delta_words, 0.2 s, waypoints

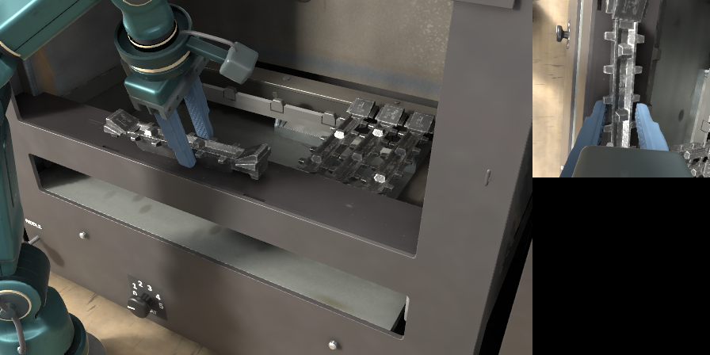R -91 350 572, 9 92 39, 46 -38 80, 30. Camera 489, -2 57 82, 100 3 0

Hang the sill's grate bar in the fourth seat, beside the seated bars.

R right 1 down 4 away 2 tipaway 0
